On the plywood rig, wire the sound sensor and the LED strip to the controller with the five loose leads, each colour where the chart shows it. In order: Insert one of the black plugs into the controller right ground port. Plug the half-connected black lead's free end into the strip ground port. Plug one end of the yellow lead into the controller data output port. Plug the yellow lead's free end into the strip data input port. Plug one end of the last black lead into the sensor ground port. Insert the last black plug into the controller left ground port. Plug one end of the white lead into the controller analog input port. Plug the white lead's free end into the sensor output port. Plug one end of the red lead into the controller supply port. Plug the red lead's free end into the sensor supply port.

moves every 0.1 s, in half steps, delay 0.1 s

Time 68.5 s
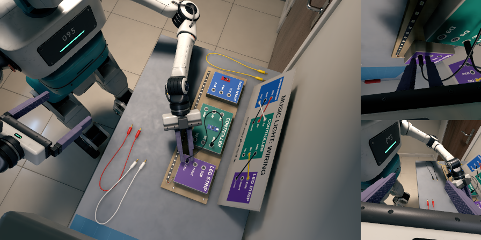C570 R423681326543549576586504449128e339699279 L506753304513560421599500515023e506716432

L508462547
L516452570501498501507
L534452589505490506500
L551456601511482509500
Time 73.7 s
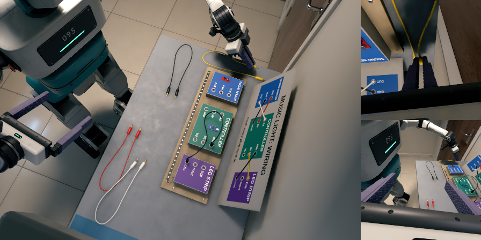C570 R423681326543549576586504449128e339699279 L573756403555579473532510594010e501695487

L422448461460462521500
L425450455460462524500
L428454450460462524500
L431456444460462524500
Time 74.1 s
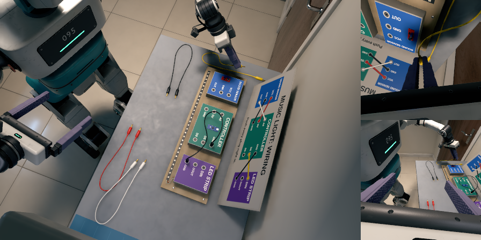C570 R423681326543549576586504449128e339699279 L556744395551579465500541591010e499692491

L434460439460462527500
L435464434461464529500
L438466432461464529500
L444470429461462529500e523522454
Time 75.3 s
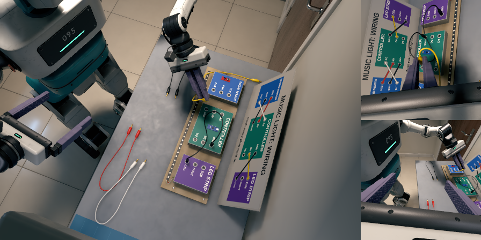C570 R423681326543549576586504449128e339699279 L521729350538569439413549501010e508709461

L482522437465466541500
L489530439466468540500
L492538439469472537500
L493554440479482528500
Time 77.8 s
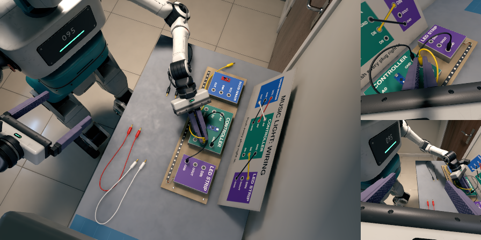C570 R423681326543549576586504449128e339699279 L521751322532560427408500460010e498730444

L500538503506500503500
L498540504
L498546504510498505500
L498546504
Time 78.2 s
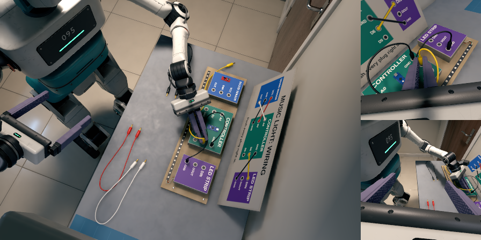C570 R423681326543549576586504449128e339699279 L521752322532559426408500460010e497731444

L498538504
L500526503507500504500
L500514503506500503500
L500512503
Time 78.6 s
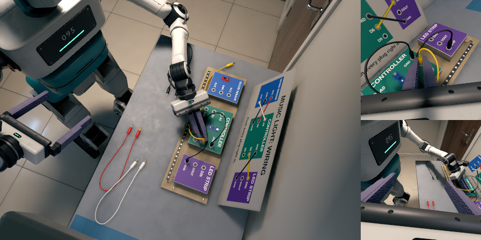C570 R423681326543549576586504449128e339699279 L521754322532560427408501460010e497731444

L500512503504500502500
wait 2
L501504501501500501500
L500498500
L500496500
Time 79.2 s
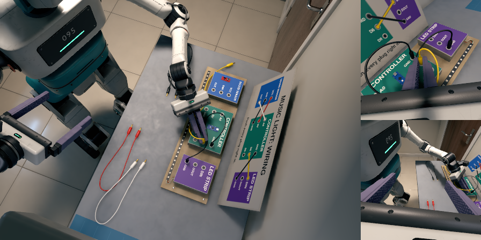C570 R423681326543549576586504449128e339699279 L521754322532560427408500460010e497731444

L500496500500500500500
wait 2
L500498500
L500500500500500500513
hold
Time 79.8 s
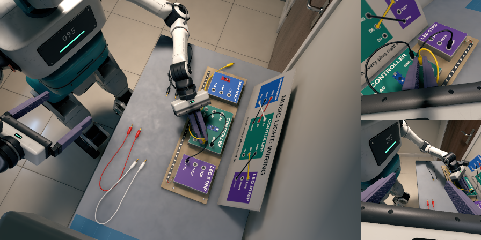C570 R424681326543549576586504449128e339699279 L521754322532561427408500460010e497731444

hold
L501502501
hold
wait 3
L497490508
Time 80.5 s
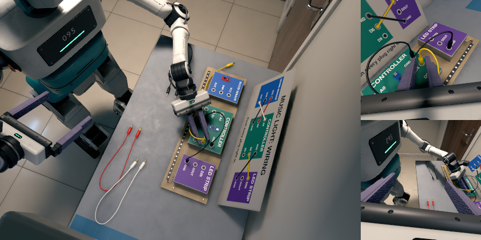C570 R423681326543549576586504449128e339699279 L522754322532561427408500460023e497731444

L497478520
L499462542
L502448564500500500507e519468559
L514446585
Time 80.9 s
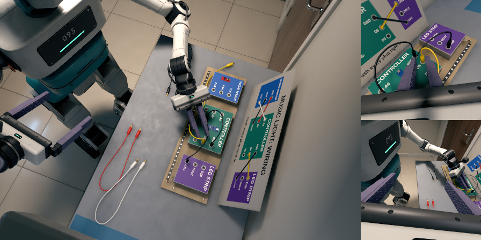C570 R423681326543549576586504449128e339699279 L521749327532561427408500460023e499729448

L528450600501500501500
L536462606503494506500
L544474605505486511500
L545486595512472519500
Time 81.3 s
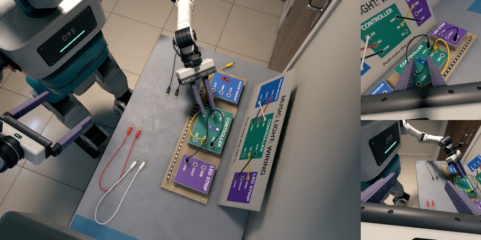C570 R424681326543549576586504449128e339699279 L527738348533562429409499458030e501719468

L543494586515460524500
L541500582516452526500
L543504581516448523500
L543508581515446519500
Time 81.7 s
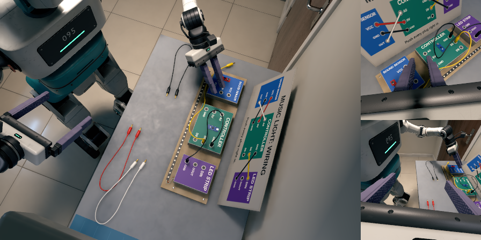C570 R423681326543549576586504449128e339699279 L537736368539574445425490434030e502711475

L541512579514444515500
L542518576515444510500
L539522573513442507500
L535528569510440502500
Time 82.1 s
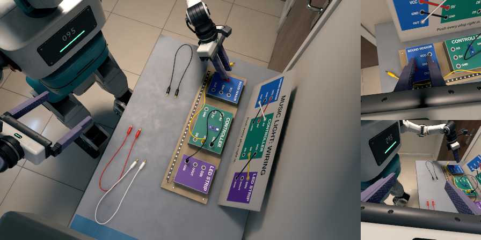C570 R423681326543549576586504449128e339699279 L546739385547584472460492409030e504710473

L531532565511442498500e505506482
L525536559510442493500e509494483
L521540554509442489500e512486486
L513546548506450489500e509488492
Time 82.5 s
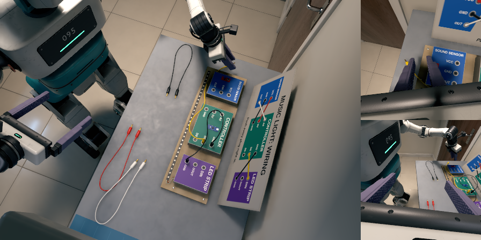C570 R424681326543549576586504449128e339699279 L553746399554584501504498400030e505710470

L506548538503464489500e504490499
L501542527502480493500e501490504
L497532514e498496510
L497516506
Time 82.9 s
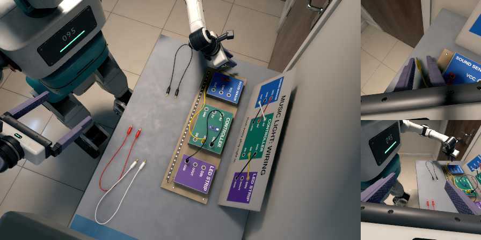C570 R424681326543549576586504449128e339699279 L555756408557580519532500405030e506708469

hold
L499500499
hold
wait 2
L500510503500490500500
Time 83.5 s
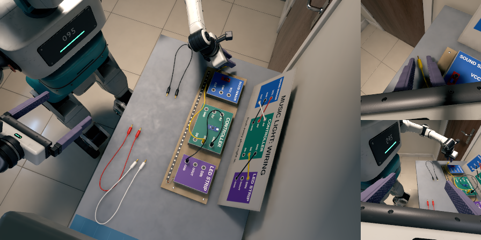C570 R423681326543549576586504449128e339699279 L555758409557580519532500405030e506708470

L500522508500480500500e505506479
L500526508500478500500e506502478
L500522506500482500500e505502482
L500522503500490500500e503500489
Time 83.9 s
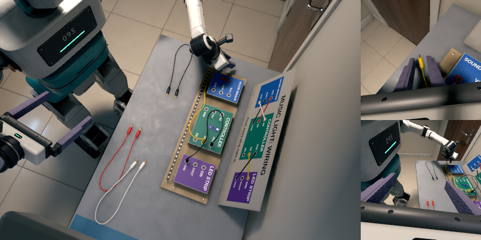C570 R424681326543549576586504449128e339699279 L555762410554580526543500410030e506709467

L501518501500496500500e503498494
L500510500e501498499
hold
hold
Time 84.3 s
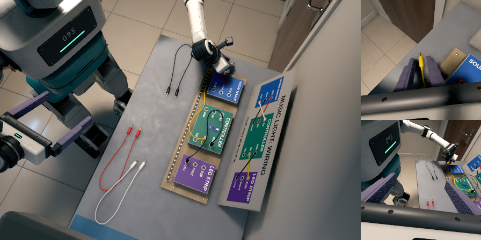C570 R424681326543549576586504449128e339699279 L555765410553580529547500412030e507709465

L500500500500500500481
hold
hold
hold
hold
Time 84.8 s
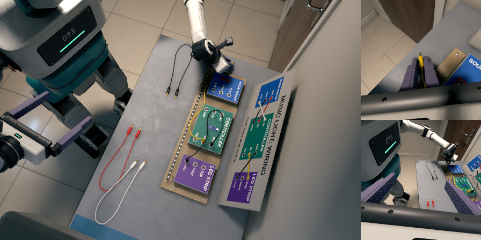C570 R423681326543549576586504449128e339699279 L555765410553580528547500412011e507709465

L500506500
L500510500
L499510501
L500508500
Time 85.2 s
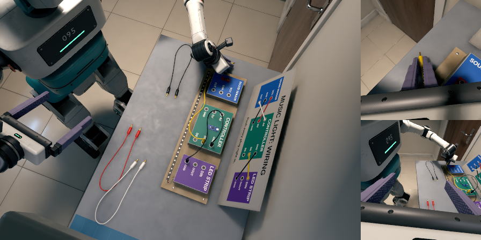C570 R423681326543549576586504449128e339699279 L555766410553580528547500412011e507709465

hold
hold
L500508500500500500494
L500508500500500500494
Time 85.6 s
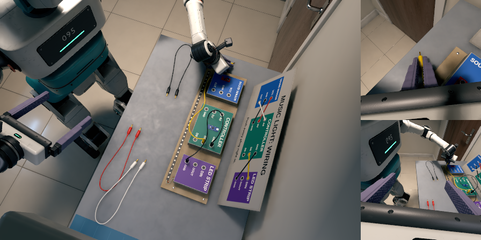C570 R423681326543549576586504449128e339699279 L555767410553580528547500412011e507709465

L500508500501500501494
hold
hold
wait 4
L490498504
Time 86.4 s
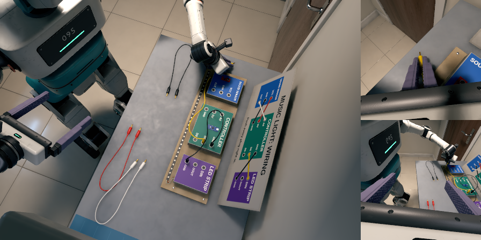C570 R423681326543549576586504449128e339699279 L555767410554579529548500412010e507709465

L479488506499500501500
L459464506496500501500e504472519
L438444501493498501500e509454519
L424434489480490502500e507458519
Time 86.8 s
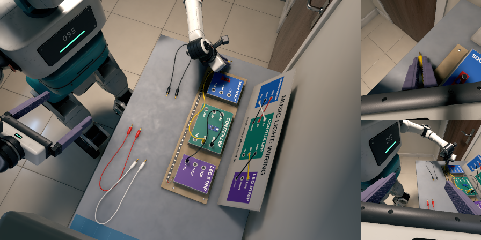C570 R424681326543549576586504449128e339699279 L550763411553580527547499412010e507707468

L419430475467484503500e502472517
L420430462460482507500e503472509
L425434450457480507500e507470502
L430438437456478509500
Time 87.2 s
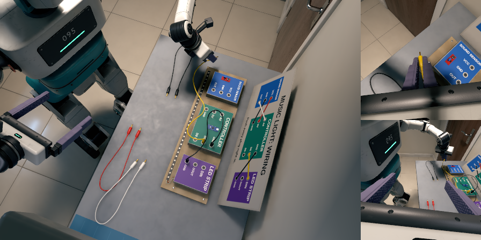C570 R423681326543549576586504449128e339699279 L532748407549586514555481419010e508699471

L433442429457478510500
L442446420459480511500
L449452414459480514500
L456460407460480516500
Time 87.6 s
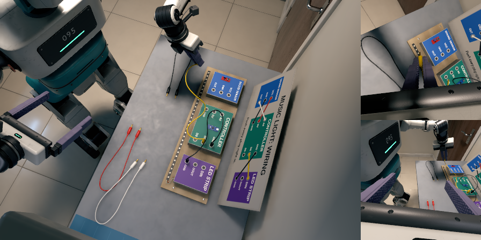C570 R423681326543549576586504449128e339699279 L518735392542590492569462438010e510697465

L463466400460480516500
L472472397460480516500
L481476395460482516500e488564426
L488484394461482517500e469602409
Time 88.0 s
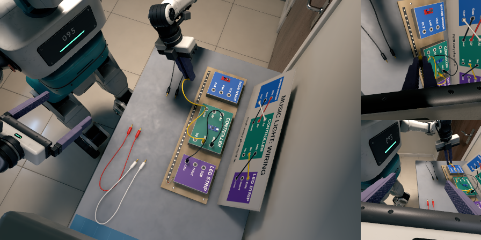C570 R423681326543549576586504449128e339699279 L509727370534590471582457463010e512700452

L495496395464480520500e456602410
L503502395464482520500e451584425
L510506394464482520500e448570439
L517512396464482523500e448560450
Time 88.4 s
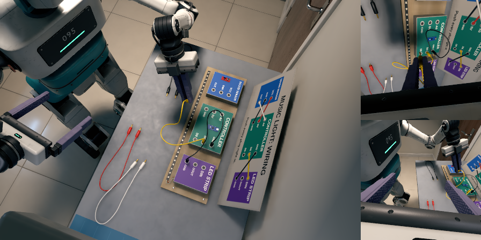C570 R423681326543549576586504449128e339699279 L507725347525583451592464486010e503721433

L521518397464484523500e446556457
L527524400462484524500e444552464
L533532403464484526500e450542473
L535542406470486523500
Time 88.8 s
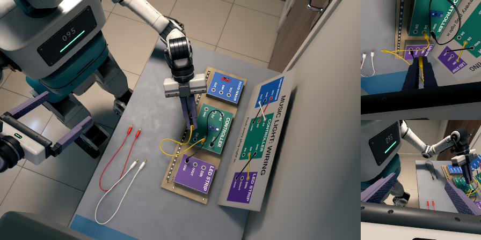C570 R423681326543549576586504449128e339699279 L511729324517572433598483506010e492733423

L538550409474490519500
L535556420484494509500
L529560437
L517548462
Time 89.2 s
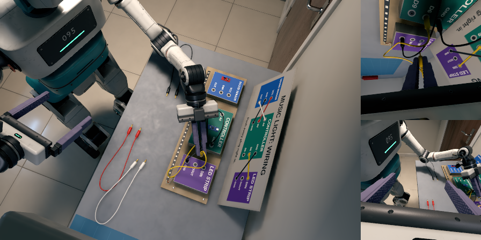C570 R424681326543549576586504449128e339699279 L518740304511561422599501515010e484736416

L508532485
L504516496
L503506500
L500502500500500500500
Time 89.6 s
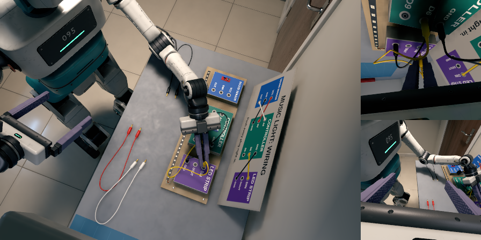C570 R423681326543549576586504449128e339699279 L521747299512561422599500516010e483736414

hold
hold
hold
hold
L503506500508500500500
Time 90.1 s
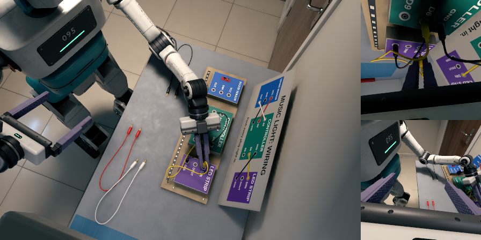C570 R423681326543549576586504449128e339699279 L521747299512561422599500516010e483737414

L503512500516500502500
L501514499511500503500
L500518500504500502500
L500516500
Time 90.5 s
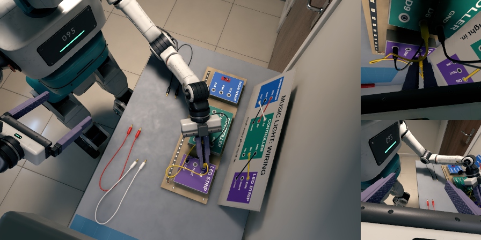C570 R423681326543549576586504449128e339699279 L521750298511567427599500516010e484734411

L500514500
L499510501503500500500
hold
hold
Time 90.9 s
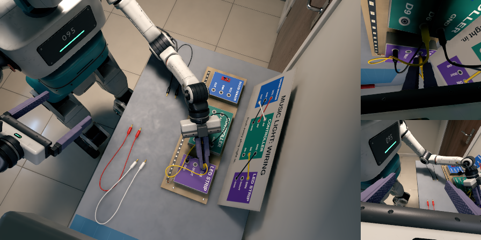C570 R423681326543549576586504449128e339699279 L521751298512567427599500516010e483734411

hold
L500522503
L500536503504500502500
L498540504507500502500
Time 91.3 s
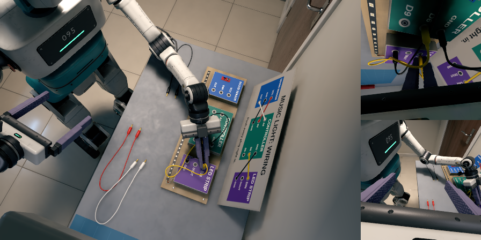C570 R423681326543549576586504449128e339699279 L521753298512566426599499515010e483735411

L498542504
L498542504
L500536506
L498522504506500503500
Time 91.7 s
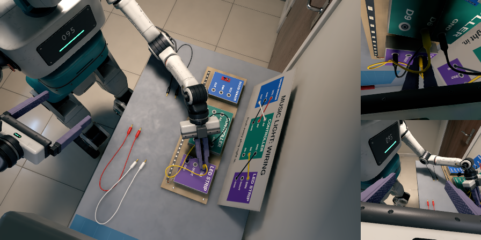C570 R423681326543549576586504449128e339699279 L521754298512566426599499516010e483735412

L500512503
L500510503503500503500
hold
hold
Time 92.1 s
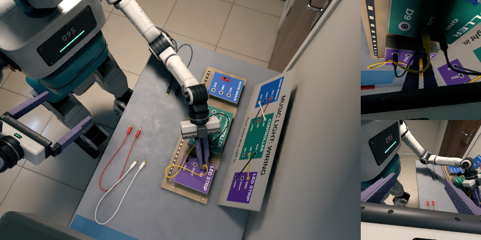C570 R423681326543549576586504449128e339699279 L521754298512566426599500515010e483735412

L500502503
L500494500500500500500
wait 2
L500496500
L501500501500500500513
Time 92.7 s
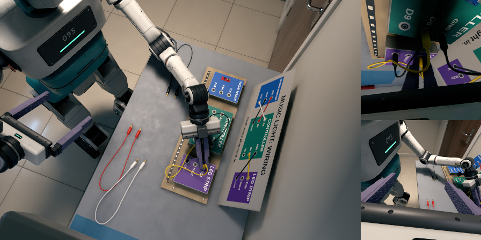C570 R424681326543549576586504449128e339699279 L521754298512567426599500515010e483735412

hold
hold
L500502500
hold
hold
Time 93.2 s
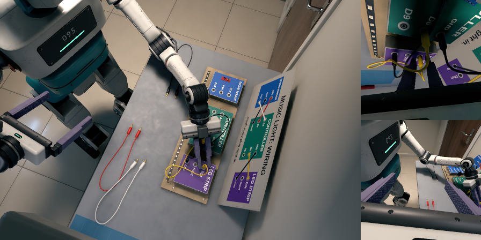C570 R424681326543549576586504449128e339699279 L521754298512567426599500516023e483735412

hold
L500490508
L498476518
L496456537
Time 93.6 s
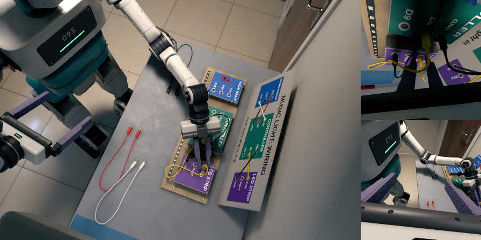C570 R424681326543549576586504449128e339699279 L521753299512567426599500515023e483735412

L493436554500500500507
L491424572503504500500
L486422584506510500500
L482430597510514499500
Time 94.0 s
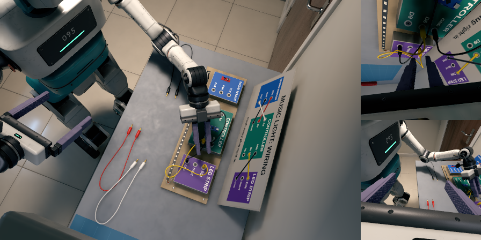C570 R423681326543549576586504449128e339699279 L520740310511567427599499515030e487735418

L477440604511518500500
L473458608511520500500
L468478615511520500500
L465502618511522500500
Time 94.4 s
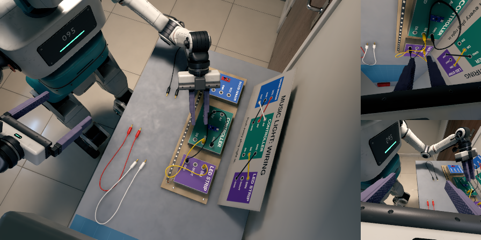C570 R423681326543549576586504449128e339699279 L515727333503572431600498503030e493733428

L464524614511522500500
L464546605510522502500e486518596
L464562599510522502500e480512613
L465576591508522503500e466516609
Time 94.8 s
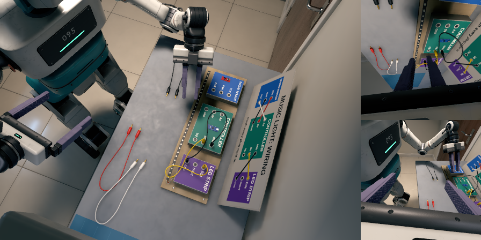C570 R423681326543549576586504449128e339699279 L508732358494577436599498487030e493736447

L465586580507520502500
L468584563504512502500
L474576549504506502500
L483556532
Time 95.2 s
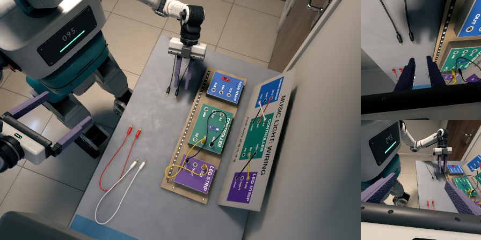C570 R424681326543549576586504449128e339699279 L501749375485579441597499474030e482740469

L491534517
L496516507500500500500
hold
hold
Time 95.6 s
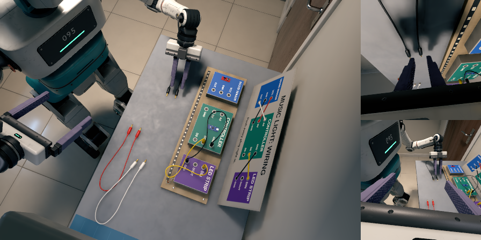C570 R423681326543549576586504449128e339699279 L498758380484580442596500473030e476742475

L500510497
L500520497
L499522496
L499520496
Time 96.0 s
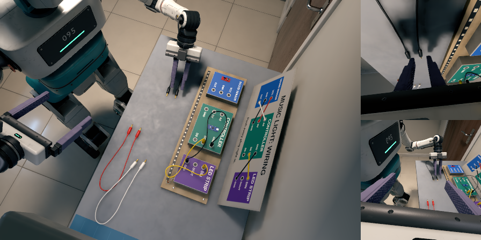C570 R423681326543549576586504449128e339699279 L498760380484580442596500473030e475743475

L500522497
L499522499
L499518499
L500516500
